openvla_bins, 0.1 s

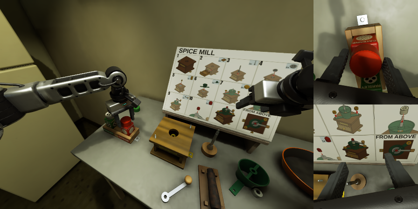R 305 8 334, 14 29 95, 97 14 -18, 61. L -142 75 481, -1 81 58, -73 39 -55, 57. Base. Camera 1267, 0 -81 -58

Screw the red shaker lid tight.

128 128 128 128 128 128 142 128 128 127 128 127 127 94 128 128 128
